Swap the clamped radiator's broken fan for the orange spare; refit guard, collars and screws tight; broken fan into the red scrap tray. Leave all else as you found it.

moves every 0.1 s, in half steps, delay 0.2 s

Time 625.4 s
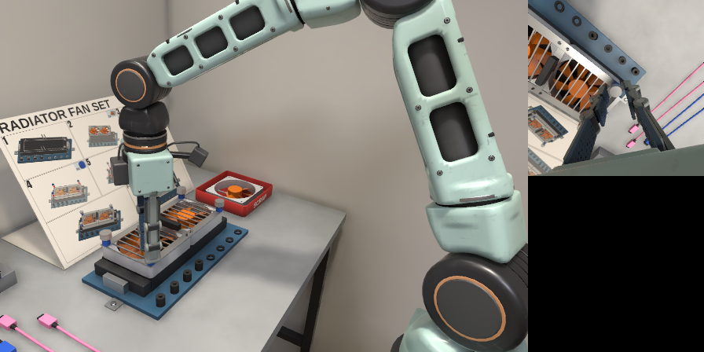C524 R456598393499600501556501417029e533491373

R500498500500388500500
R501500502500386500500
R500500500500388500500
R500502500500388500500
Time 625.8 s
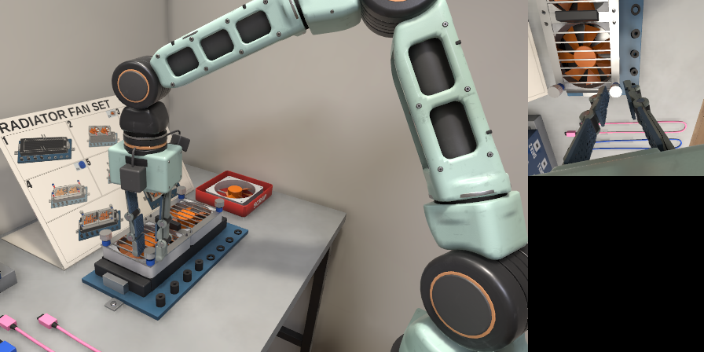C524 R456599393499600501599501488029e536493380

R500500500500386500500
R500500500500386500500
R500500500500388500500
R500500500500394500500e511528545
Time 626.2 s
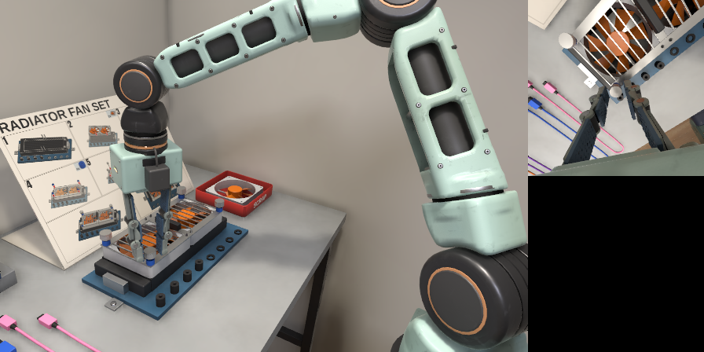C524 R456599393499600501573500568029e538496387

R500500500500436500500
R500500500500478500500
R499500498
hold
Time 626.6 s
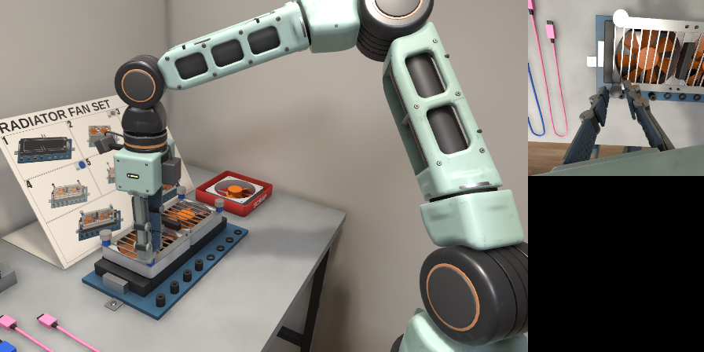C524 R456599393500600501512500599029e540501394

R501502502500504500483
R500500500500510500500
R500500500500522500500
R500500500500558500500
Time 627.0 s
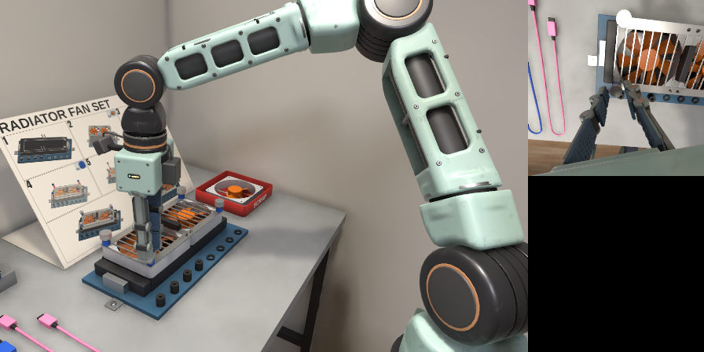C524 R456599393500600501511499599028e540501394

R500500500500592500500e495482474
R500500500500608500492
R500500500500614500500
R500500500500614500500
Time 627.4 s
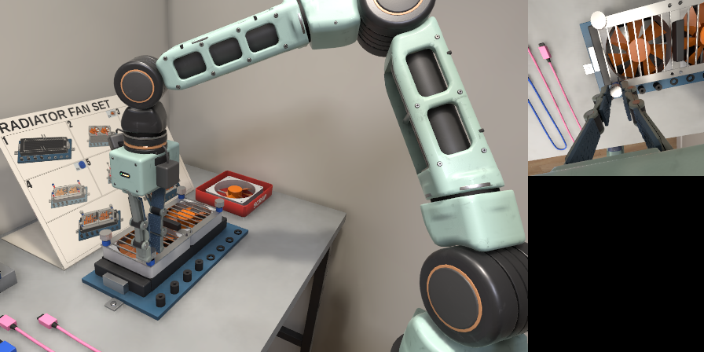C524 R456599393500600501550500586019e539498391

R500500500500612500500
R500500500500612500500
R500500500500612500500
R500500500500612500500
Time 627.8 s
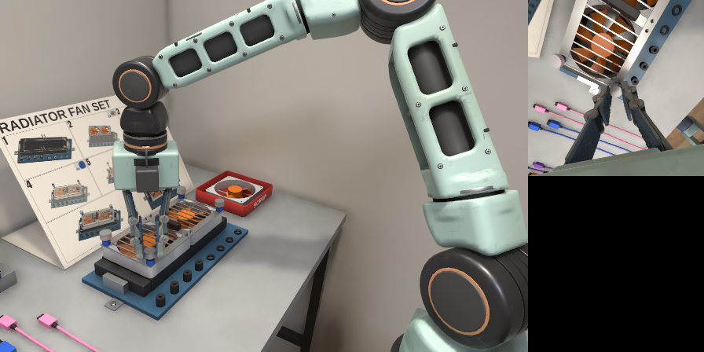C524 R456599393499600500598501518019e537494383

R500500500500610500500
R500500500500612500500
R500500500500612500500
R500500500500612500500e493496481
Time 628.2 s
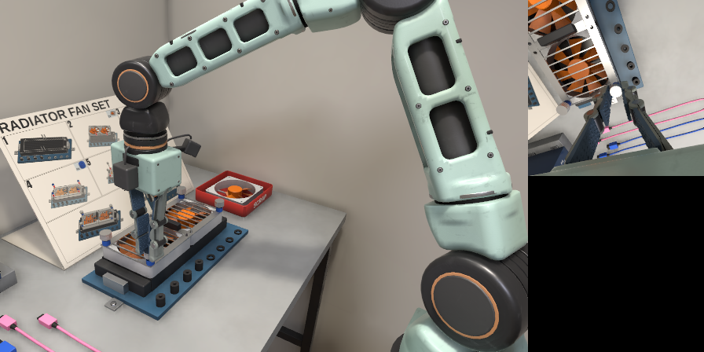C524 R456599393499600501578501437019e534491376

R500500500500612500500
R500500500500614500500
R500500500500612500500
R500500500498612501500
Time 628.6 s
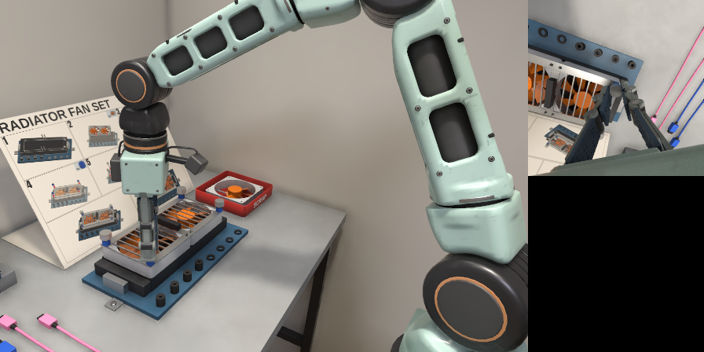C524 R456599393499600501503501400019e533490371

R502500499498610501500
R500500500500610500500
R500500500500612500500
R500500500498614501500
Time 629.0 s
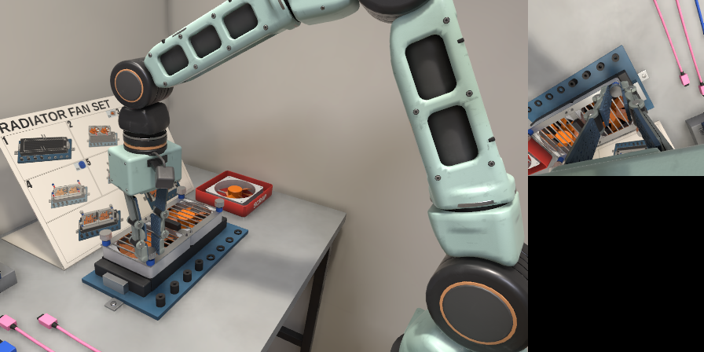C524 R456599393499600501426500432019e530489366

R500500500498612501500
R500500500500612500500
R499500498500614500500
R499500498500612500500e495500487
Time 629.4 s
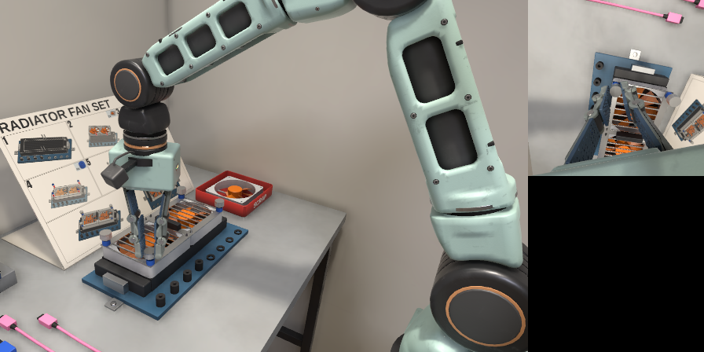C524 R456599393499600500401499511019e528489362

R499500498500612500500
R500500500500614500500
R500500500500612500500
R500500500500612500500
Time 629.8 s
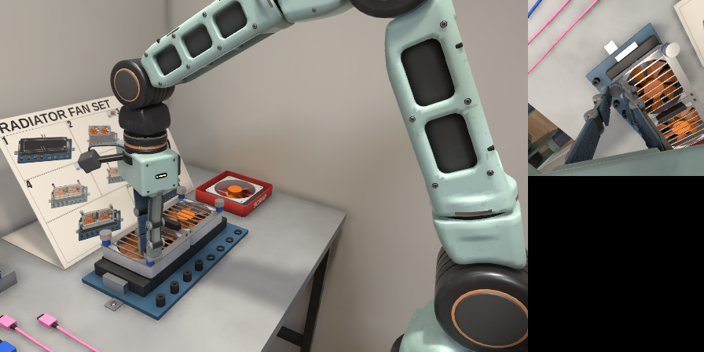C524 R456599393499600500444499583019e527489359

R500500500500604500500
R500500500500566500500
R500500500500524500500
hold
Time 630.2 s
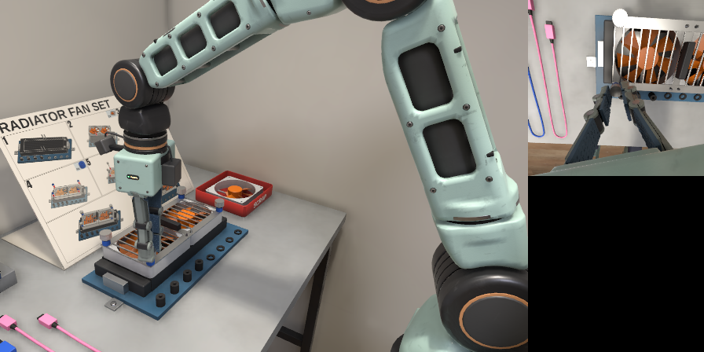C524 R456599393499600501524499597019e525489354

hold
R500500500500490500510
R500500500500476500500
R500500500500442500500
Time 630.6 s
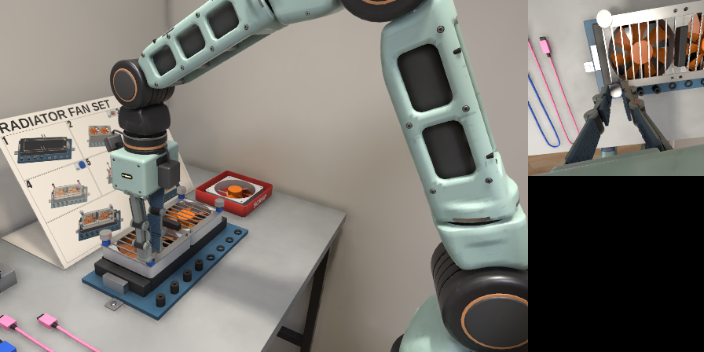C524 R456599393499600501534500594019e525489354

R500500500500406500500
R501500502500390500500
R500500500500388500500
R500500500500386500500
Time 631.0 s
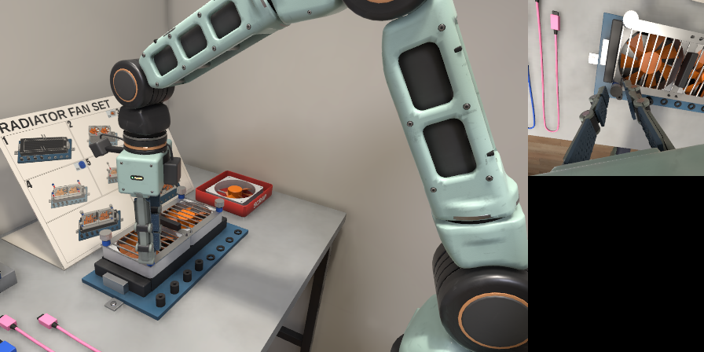C524 R456599393499600501491499600029e526489356

R500500500500388500500
R500500500500388500500
R500500500500388500500e509500524
R500500500500388500500
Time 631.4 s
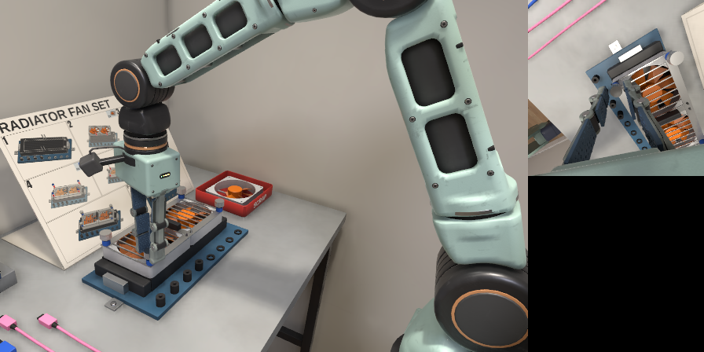C524 R456599393499600501419499558029e527489359

R500500500500386500500
R500500500500388500500
R500500500500388500500
R500500500500388500500
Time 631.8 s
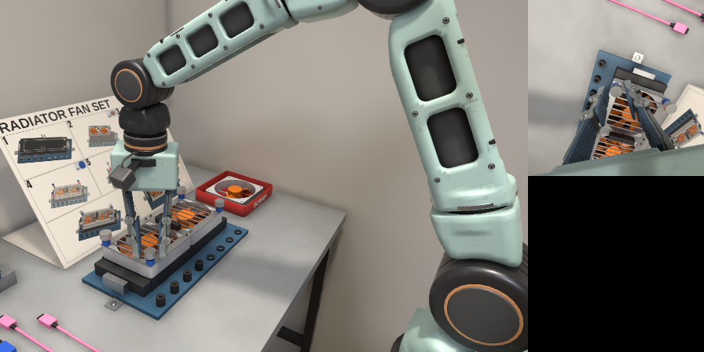C524 R456599393499600501403499476029e530489364

R500500500500388500500
R500500500500386500500
R500500500502386499500
R500500500502386499500
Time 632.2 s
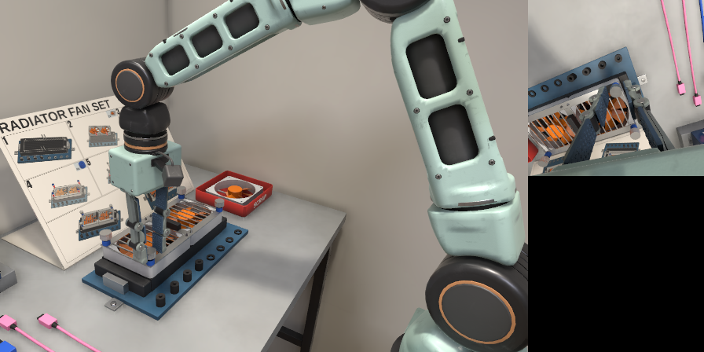C524 R456599393499600500454500411029e531490368

R500500500500388500500e511508530
R500500500500388500500
R501500502500388500500
R500500500500386500500
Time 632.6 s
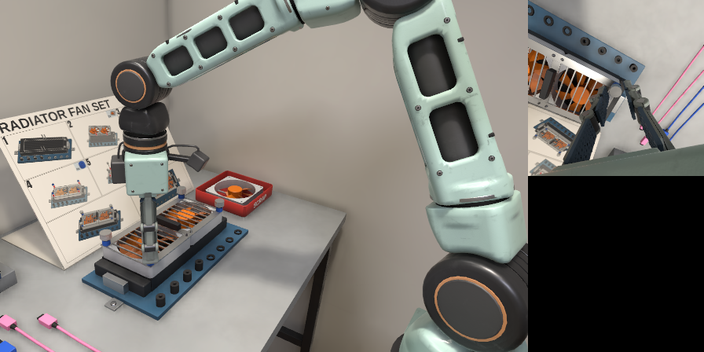C524 R456599393499600501538501408029e533491373

R500502500500388500500
R500502500500388500500
R500500500500388500500
R500500500500388500500
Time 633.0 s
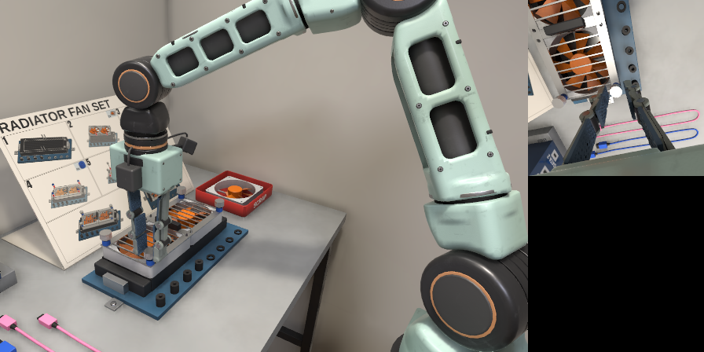C524 R456599393499600501595501469029e535493379

R500500500502388499500
R499500498500388500500
R499500498500388500500e511524541
R501500502500388500500
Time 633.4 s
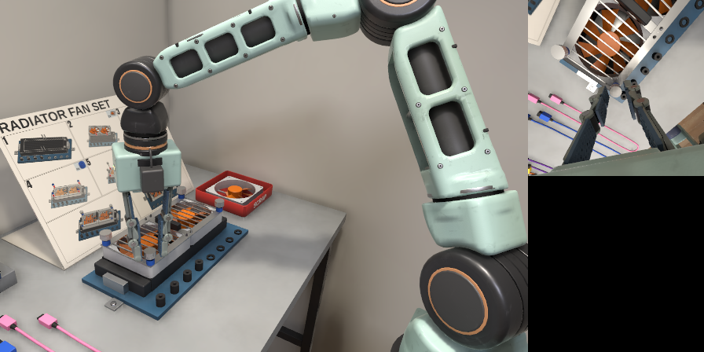C524 R456599393499600501586500552029e537495386

R501500502500394500500
R500500500500436500500
R499502498500478500500
hold
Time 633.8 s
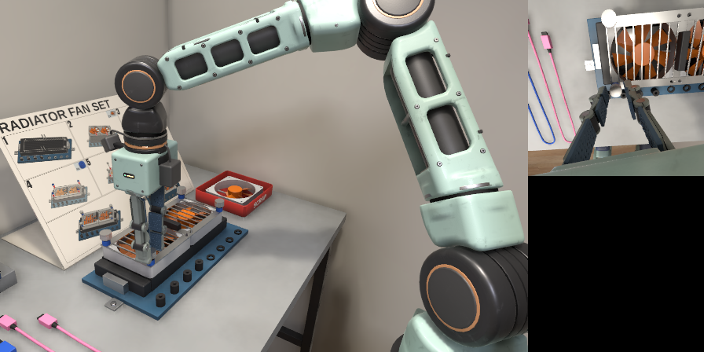C524 R456599393499600501519499598029e540501394

R500500500
R500500500500502500482
R500500500500508500500
R500500500500522500500
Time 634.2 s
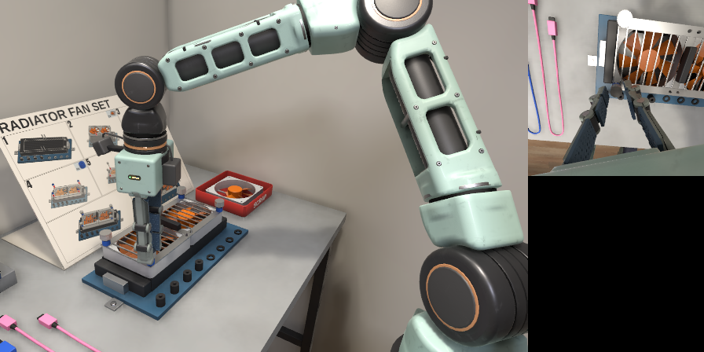C524 R456599393499600501509499600029e540501395

R500500500500558500500
R500500500500594500500
R500500500500610500500
R500500500500612500500
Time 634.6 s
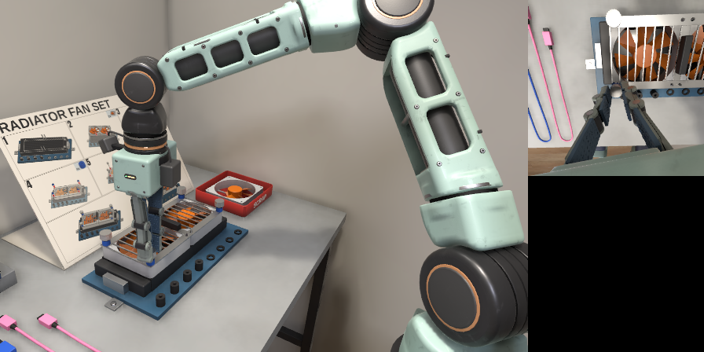C524 R456599393499600501531499595020e539500393

R500500500500612500500
R500500500500614500500
R500500500500612500500
R500500500500612500500
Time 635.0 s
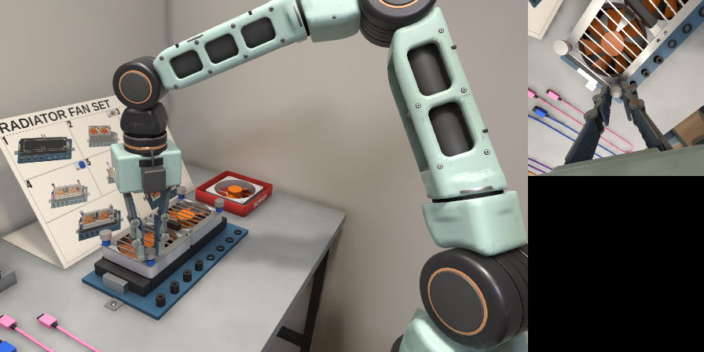C524 R456599393499600501592500539019e537495384

R500500500500612500500
R500500500500612500500e492492479
R500500500500614500500
R500500500500612500500
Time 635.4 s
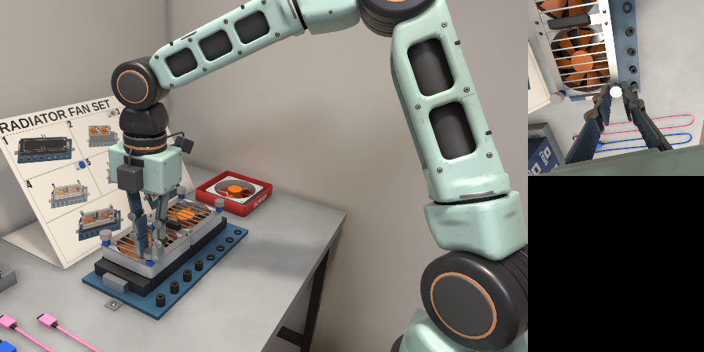C524 R456599393500600501590501457019e535492377

R500500500500612500500
R500500500500612500500
R500500500500614500500
R500500500500612500500
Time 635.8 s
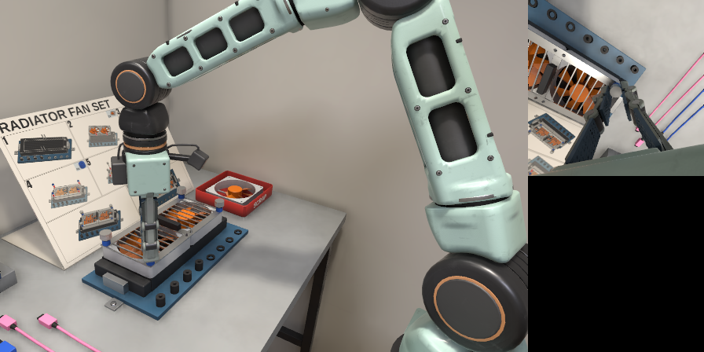C524 R456599393500600501526501403019e533491372

R500500500500612500500
R500500500500612500500
R500500500500612500500
R500500500500612500500
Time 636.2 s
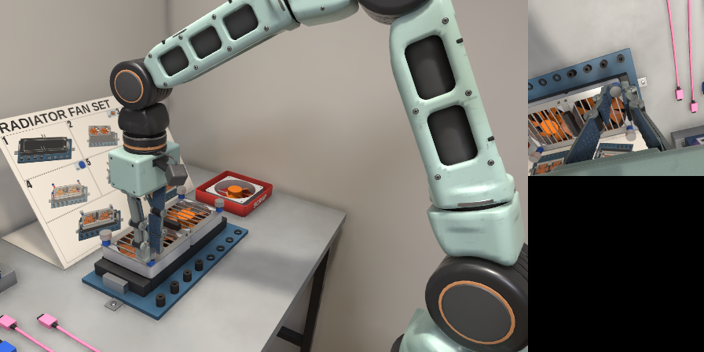C524 R456599393500600501443500418019e531490367

R500500500500614500500
R500500500500614500500
R500500500500612500500e498498488
R500500500500614500500
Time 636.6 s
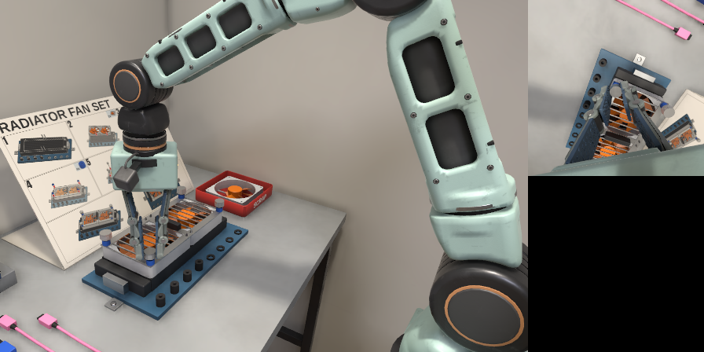C524 R456599393500600501401500490019e529489363

R500500500500612500500
R500500500500614500500
R500500500500612500500
R500500500500612500500
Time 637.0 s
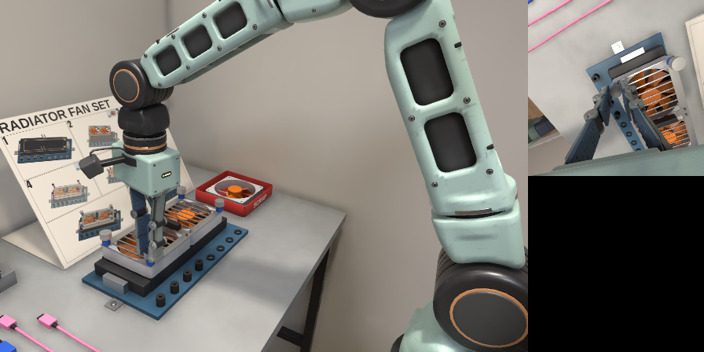C524 R456599393500600500427500569019e527489360

R500500500500612500500
R500500500500604500500
R500500500500564500500
R500500500500524500500
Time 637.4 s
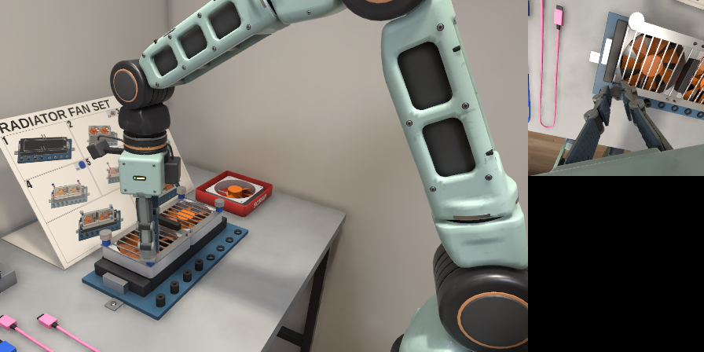C524 R456599393499600500505500600019e525489355

hold
hold
R500500500500492500510
R500500500500476500500
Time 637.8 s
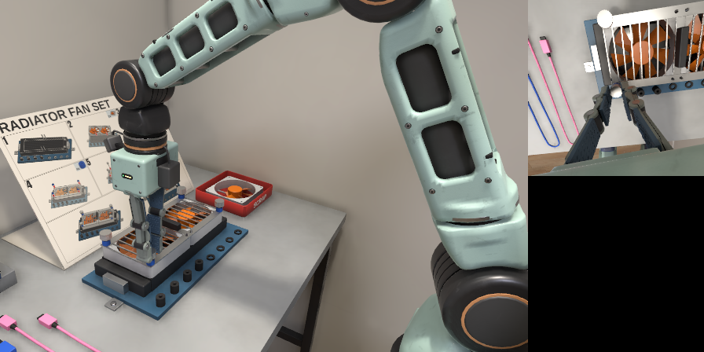C524 R456599393499600500533500594019e524489354

R500500500500440500500
R500500500500406500500
R500498500500392500500
R500498500500388500500
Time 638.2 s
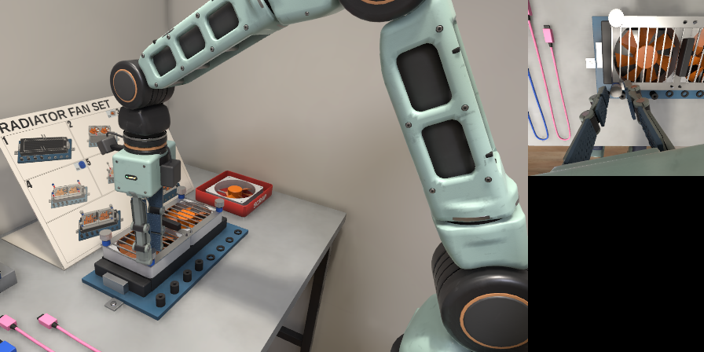C524 R456599393499600500511500599029e525489355

R500500500500386500500
R500500500500386500500
R500500500500388500500e511500524
R500500500500390500500
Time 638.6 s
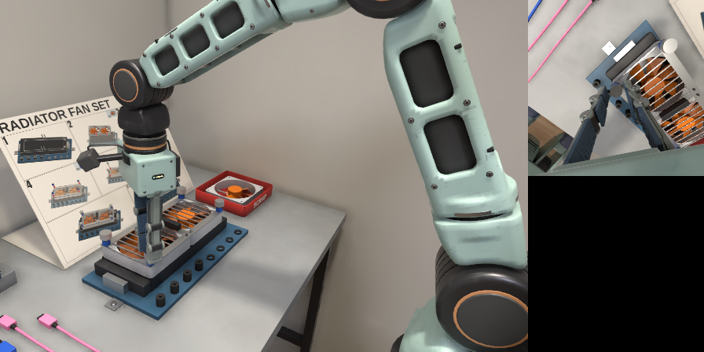C524 R456599393500600501433499574029e527489359

R501500502500386500500
R500500500500388500500
R500502500500388500500
R500502500500388500500
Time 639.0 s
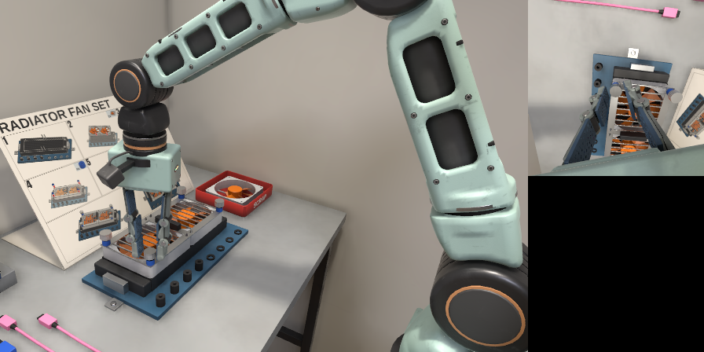C524 R456599393499600501400499497029e529489363

R500500500500388500500
R500500500500388500500
R500500500500386500500
R500500500500386500500
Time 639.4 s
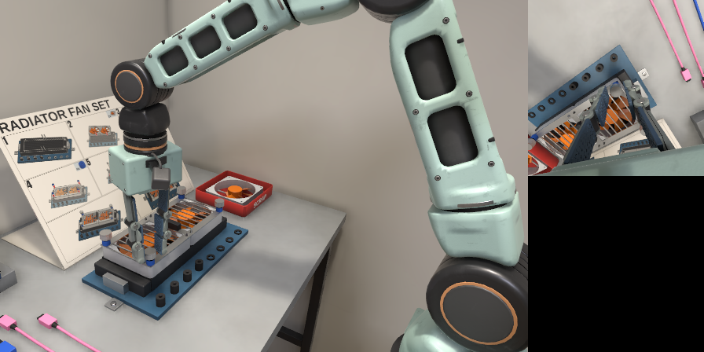C524 R456599393499600501436500423029e531490367

R500500500500386500500
R500500500502390499500e511508528
R500500500502390499500
R500500500500388500500
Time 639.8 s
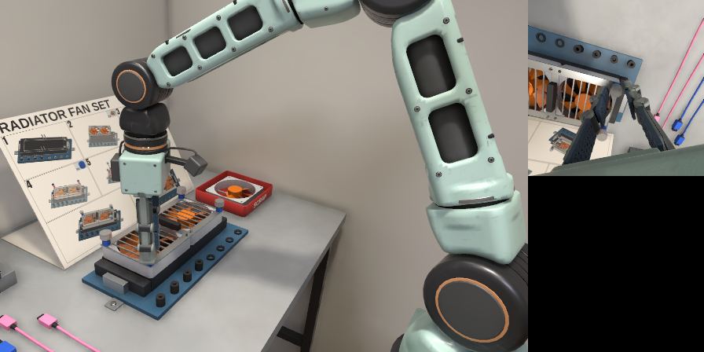C524 R456599393499600500518501402029e533490372

R500500500500388500500
R500500500500388500500
R500500500499388498500
R500500500500386500500
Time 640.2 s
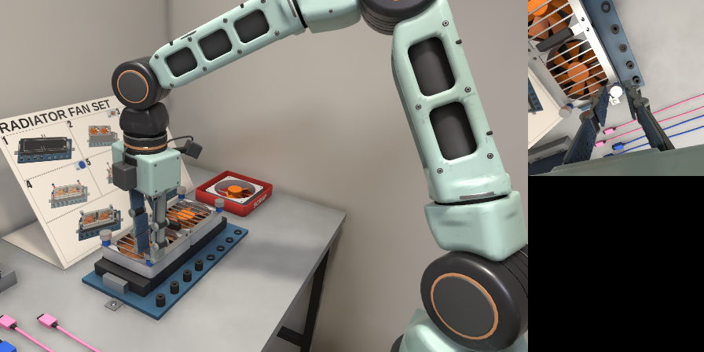C524 R456599393499600501586501449029e535492378

R500502500500388500500
R502500499500388500500
R499500498500388500500
R500500500500386500500
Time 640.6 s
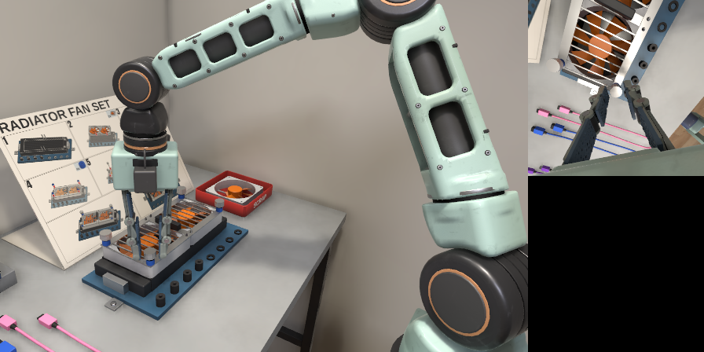C524 R456599393500600501595500532029e537495384

R500500500500388500500
R500500500500396500500e509526541
R500500500500436500500
R500502500500478500500
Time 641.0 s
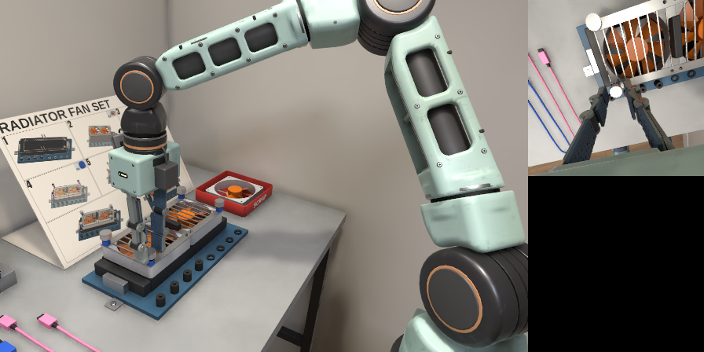C524 R456599393500600501538499593029e539499391

hold
hold
R500500500500508500483
R500500500500522500500
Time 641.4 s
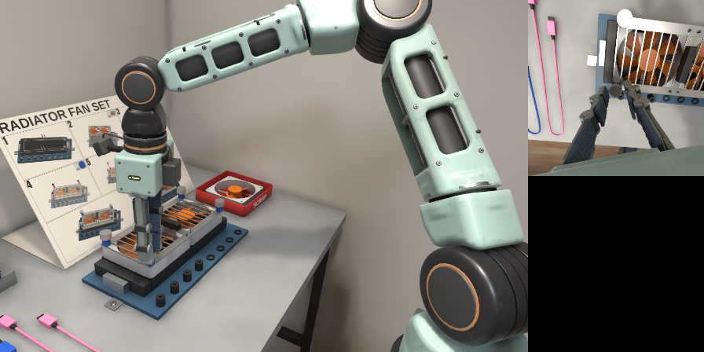C524 R456599393500600501510499600029e540501395

R500500500500558500500
R500500500500594500500
R500500500500610500500
R500500500500612500492
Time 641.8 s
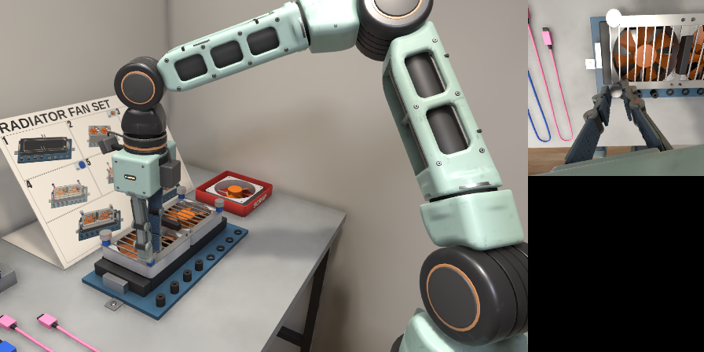C524 R456599393500600501531499595020e539500393

R500500500500614500500
R500500500500614500500
R500500500500614500500
R500500500500612500500
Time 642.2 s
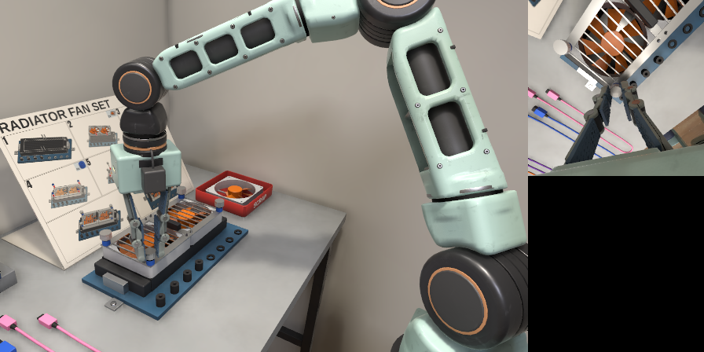C524 R456599393500600501592500540019e537495385

R500500500500614500500
R500500500500614500500
R500500500500612500500
R500500500500612500500
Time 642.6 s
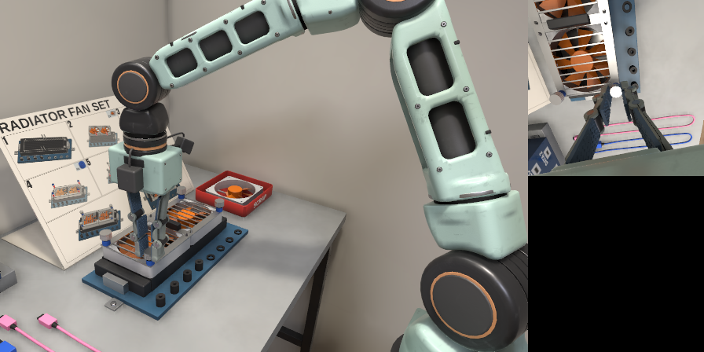C524 R456599393500600500590501456019e535492378

R500500500500614500500e493494481
R500500500500612500500
R500500500500610500500
R500500500500612500500
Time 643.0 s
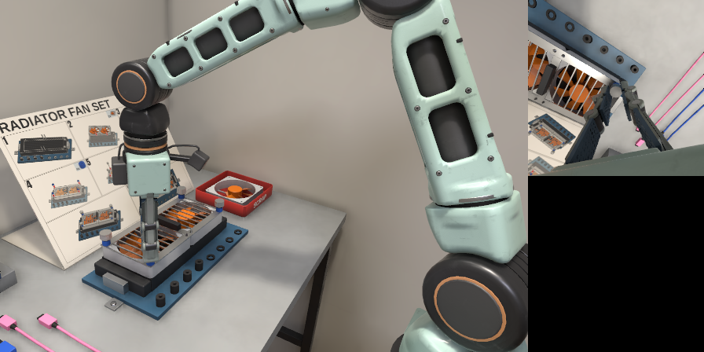C524 R456599393499600501524501403019e533491372

R500500500500614500500
R500500500500614500500
R500500500500612500500
R500500500500614500500
